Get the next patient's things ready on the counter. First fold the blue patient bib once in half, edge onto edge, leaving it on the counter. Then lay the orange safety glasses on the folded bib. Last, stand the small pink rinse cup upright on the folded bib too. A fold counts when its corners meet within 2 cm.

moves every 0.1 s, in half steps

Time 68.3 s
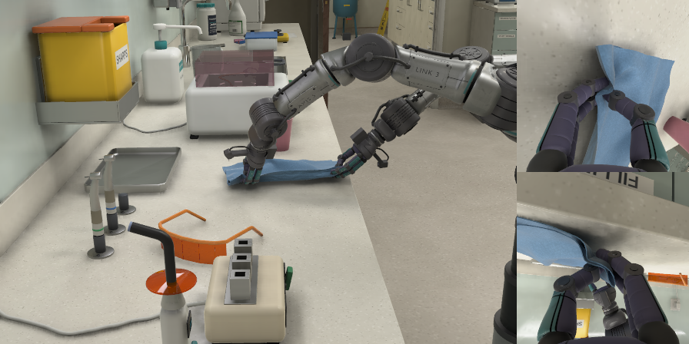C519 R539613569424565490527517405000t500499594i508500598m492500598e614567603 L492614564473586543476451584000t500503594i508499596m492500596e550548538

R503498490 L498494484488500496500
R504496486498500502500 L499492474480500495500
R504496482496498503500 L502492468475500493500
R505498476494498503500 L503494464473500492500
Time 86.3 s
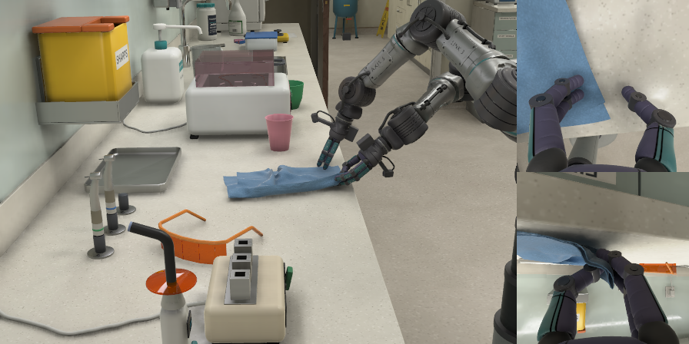C519 R540613559421560484527510404000t500500594i508500598m492500598e614570600 L535615593460592502522507597034t500523596i508478597m492478597e587539569

hold
hold
hold
L500502500
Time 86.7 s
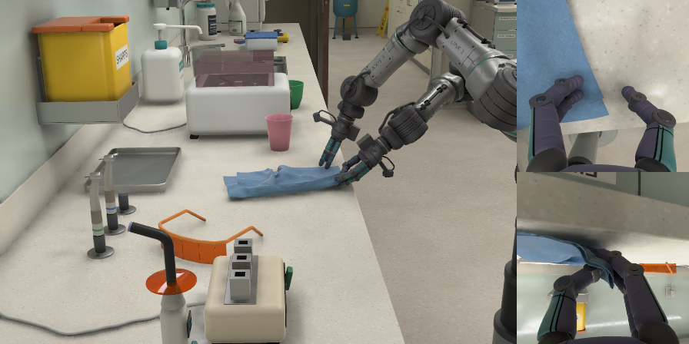C519 R540613559421560484527510404000t500500594i508500598m492500598e614570600 L535615593460592502522507597034t500523596i508478597m492478597e586538569

hold
L502500500
L506500501
L508500501e499494496
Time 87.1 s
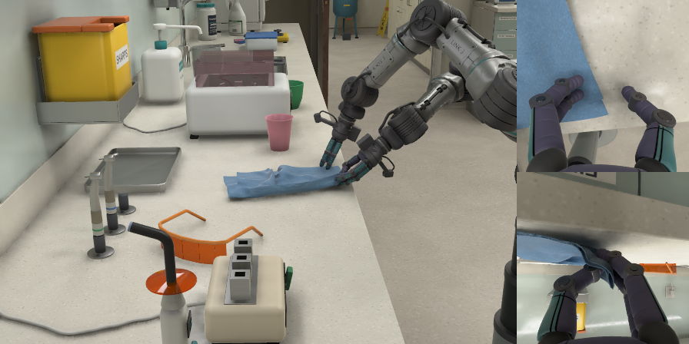C519 R540613559421560484527510404000t500500594i508500598m492500598e614570600 L536615593460592502522507597034t500523596i508478597m492478597e586538569

L508500501e497494496
L508500501e500496498
L508500501e502496498
L506498501
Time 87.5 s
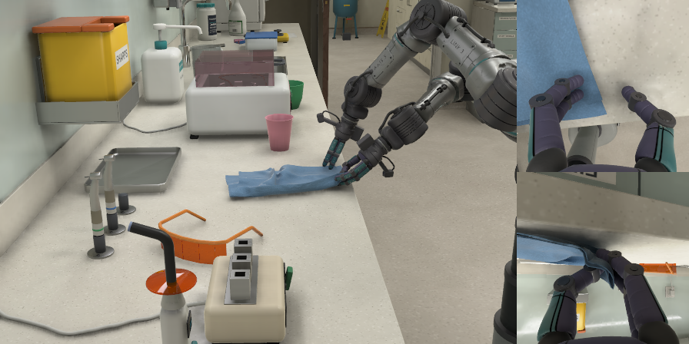C519 R540613559421560484527510404000t500500594i508500598m492500598e614570600 L538615594460592502522507597034t500523596i508478597m492477597e586537568

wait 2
L500500500
L502500500
L506500501
L512498502
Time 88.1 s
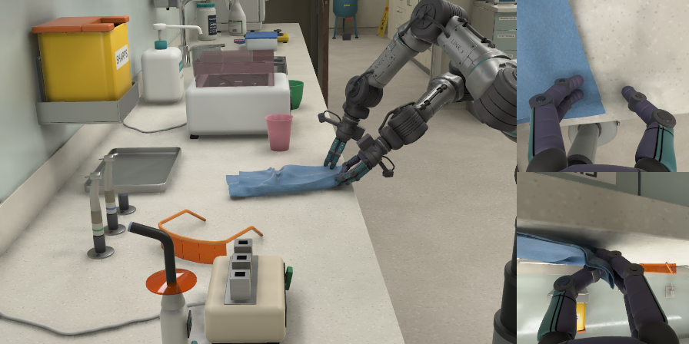C519 R540613559421560484527510404000t500500594i508500598m492500598e614570600 L539615594460592502522507597034t500523596i508478597m492477597e587537568

L516498502
L516500502e504494499
hold
hold
